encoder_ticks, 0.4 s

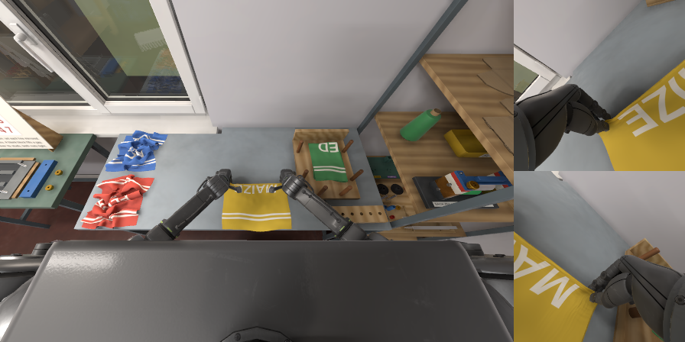R joints 7 22 -43 90 -9 -53 53, 449 -121 28, 1 0 -100, 100 -1 1, 0, tips 11 29 105, 21 38 104, 7 42 106, -9 36 47, -18 35 43. L joints 5 22 -40 90 -8 -52 50, 449 131 29, 2 0 -100, -100 0 -2, 0, tips 11 -29 106, 21 -39 104, 2 -41 106, -9 -36 47, -18 -35 43. Torso joints 850. Base. Head 0 62. Camera 118 0 761, 47 0 -88, 0 -100 0
2124,2298,1555,3067,1944,1443,2652,0,11,29,105,21,38,104,7,42,106,-9,36,47,-18,35,43,2106,2298,1589,3073,1955,1458,2614,0,11,-29,106,21,-39,104,2,-41,106,-9,-36,47,-18,-35,43,850,0,0,2048,2048,2752

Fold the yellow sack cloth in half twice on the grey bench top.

2173,2277,1552,2985,1984,1475,2624,0,14,51,97,17,30,101,5,33,101,-9,36,46,-18,34,43,2156,2273,1586,2989,1987,1483,2591,0,15,-53,97,17,-31,101,4,-32,101,-9,-36,46,-18,-35,43,850,0,0,2048,2049,2752
